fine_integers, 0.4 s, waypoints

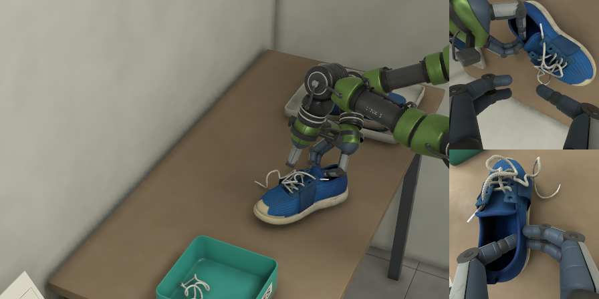R 487 16 55, 37 55 -75, 82 -57 -1, 1, tips 0 -11 128, 12 7 130, -12 8 131. L 516 77 168, 27 -45 -85, 6 89 -45, 35, tips 0 26 129, 12 -25 130, -12 -25 130. Base. Camera 23 1438 1213, 37 -72 -59, -89 -45 -1
48719,1576,5508,-23548,-12352,-8837,107,0,-1069,12777,1151,666,12977,-1151,830,13145,51610,7716,16846,-98,27792,-6720,3455,0,2634,12933,1151,-2532,13033,-1152,-2530,13019,0,0,0

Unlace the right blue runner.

48269,1396,4788,-23454,-12493,-9041,0,0,414,11756,1152,-470,12364,-1152,-627,12217,50747,8102,15192,7042,30098,-6782,3496,0,2699,12923,1151,-2603,13046,-1151,-2541,13010,3,-6,0
